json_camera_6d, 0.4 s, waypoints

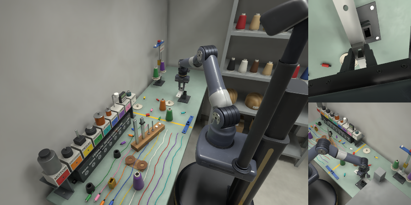R 232 -117 1417, 2 82 57, 92 21 -33, 24. Base. Camera 830, -2 -82 -57
{"arm": {"position": [0.232, -0.117, 1.417], "rotation": [0.393, -0.532, 0.750, 0.919, 0.207, -0.335], "gripper": 0.024}, "base": [0.000, 0.000, 0.000]}

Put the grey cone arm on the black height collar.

{"arm": {"position": [0.263, -0.123, 1.428], "rotation": [0.394, -0.532, 0.749, 0.919, 0.208, -0.335], "gripper": 0.000}, "base": [0.000, 0.000, 0.000]}
